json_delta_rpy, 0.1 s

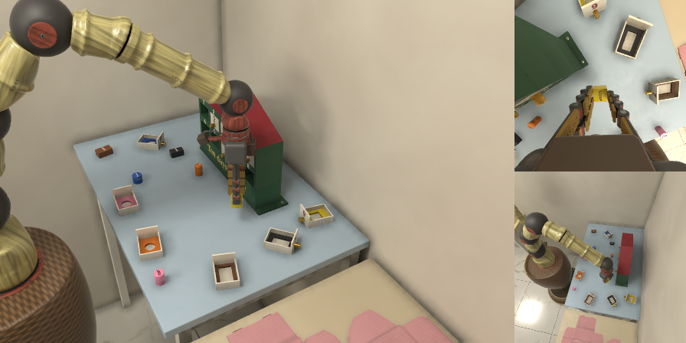R 545 -284 109, 0 1 -100, -73 -68 -1, 29. Base. Camera -149 -967 881, 61 54 -59, 67 -74 1

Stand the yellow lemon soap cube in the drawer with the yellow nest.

{"arm": {"position": {"x": 17.2, "y": -18.8, "z": -0.4}, "rotation": {"roll": 0.1, "pitch": -0.5, "yaw": 2.6}, "grip": 0.20}}
